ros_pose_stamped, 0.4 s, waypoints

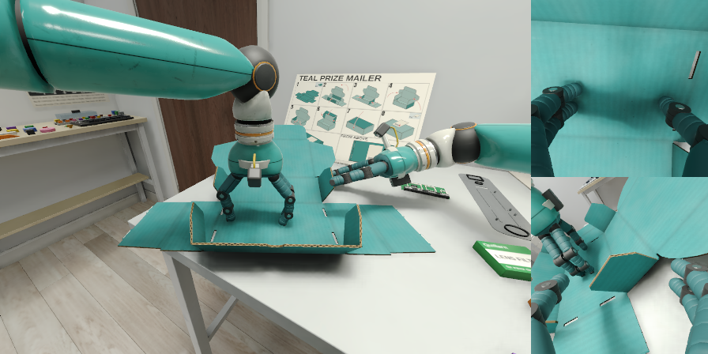R 560 -173 57, 14 92 -37, 86 -30 -42, 111, tips 0 -65 145, 12 63 147, -12 64 147. L 498 -4 18, 0 -1 -100, 7 100 -1, 86, tips 0 51 145, 12 -48 146, -12 -55 146. Base. Head -3 27. Camera 198 -5 251, 89 -5 -45, -5 -100 0
right_pose: {position: {x: 0.5604, y: -0.1730, z: 0.0570}, orientation: {x: -0.737, y: -0.379, z: -0.330, w: 0.452}}
right_gripper: {position: 0.1111}
right_thumb: {thumb_x: 0.0000, thumb_y: -0.0648, thumb_z: 0.1451}
right_index: {index_x: 0.0115, index_y: 0.0631, index_z: 0.1467}
right_middle: {middle_x: -0.0115, middle_y: 0.0637, middle_z: 0.1468}
left_pose: {position: {x: 0.4980, y: -0.0043, z: 0.0185}, orientation: {x: 0.036, y: 0.999, z: -0.003, w: 0.002}}
left_gripper: {position: 0.0856}
left_thumb: {thumb_x: 0.0000, thumb_y: 0.0513, thumb_z: 0.1454}
left_index: {index_x: 0.0115, index_y: -0.0480, index_z: 0.1459}
left_middle: {middle_x: -0.0115, middle_y: -0.0546, middle_z: 0.1464}
base: {forward: 0.0000, left: 0.0000, turn_left: 0.000}
head: {pan: -0.052, tilt: 0.471}

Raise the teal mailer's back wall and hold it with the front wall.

right_pose: {position: {x: 0.5589, y: -0.1693, z: 0.0668}, orientation: {x: -0.753, y: -0.322, z: -0.285, w: 0.498}}
right_gripper: {position: 0.1261}
right_thumb: {thumb_x: 0.0000, thumb_y: -0.0758, thumb_z: 0.1446}
right_index: {index_x: 0.0115, index_y: 0.0751, index_z: 0.1452}
right_middle: {middle_x: -0.0115, middle_y: 0.0747, middle_z: 0.1453}
left_pose: {position: {x: 0.4971, y: -0.0019, z: 0.0045}, orientation: {x: 0.032, y: 0.999, z: 0.001, w: -0.001}}
left_gripper: {position: 0.0706}
left_thumb: {thumb_x: 0.0000, thumb_y: 0.0479, thumb_z: 0.1458}
left_index: {index_x: 0.0115, index_y: -0.0486, index_z: 0.1467}
left_middle: {middle_x: -0.0115, middle_y: -0.0523, middle_z: 0.1467}
